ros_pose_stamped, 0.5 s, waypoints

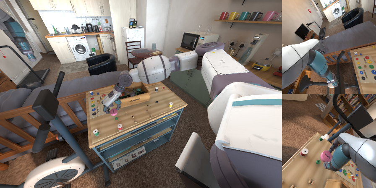R 613 -241 116, 13 -4 -99, 31 95 0, 26, tips 22 26 153, 22 89 154, 9 54 81. L 831 -41 491, 0 0 -100, -100 0 0, 119, tips 22 14 152, 30 -130 154, 6 -130 154. Camera 179 -62 621, 52 -56 -64, -73 -68 0
right_pose: {position: {x: 0.6127, y: -0.2413, z: 0.1157}, orientation: {x: 0.156, y: 0.985, z: -0.009, w: 0.066}}
right_gripper: {position: 0.0258}
right_thumb: {thumb_x: 0.0215, thumb_y: 0.0257, thumb_z: 0.1528}
right_index: {index_x: 0.0220, index_y: 0.0895, index_z: 0.1543}
right_middle: {middle_x: 0.0089, middle_y: 0.0544, middle_z: 0.0815}
left_pose: {position: {x: 0.8311, y: -0.0411, z: 0.4914}, orientation: {x: -0.708, y: 0.707, z: -0.002, w: 0.001}}
left_gripper: {position: 0.1190}
left_thumb: {thumb_x: 0.0215, thumb_y: 0.0135, thumb_z: 0.1519}
left_index: {index_x: 0.0299, index_y: -0.1296, index_z: 0.1536}
left_middle: {middle_x: 0.0058, middle_y: -0.1301, middle_z: 0.1545}

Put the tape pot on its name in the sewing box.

right_pose: {position: {x: 0.6648, y: -0.3440, z: 0.1512}, orientation: {x: 0.034, y: 0.997, z: -0.006, w: 0.075}}
right_gripper: {position: 0.0114}
right_thumb: {thumb_x: 0.0225, thumb_y: 0.0371, thumb_z: 0.1509}
right_index: {index_x: 0.0240, index_y: 0.0786, index_z: 0.1524}
right_middle: {middle_x: 0.0089, middle_y: 0.0564, middle_z: 0.0781}
left_pose: {position: {x: 0.8317, y: -0.0411, z: 0.4912}, orientation: {x: -0.708, y: 0.706, z: -0.001, w: 0.001}}
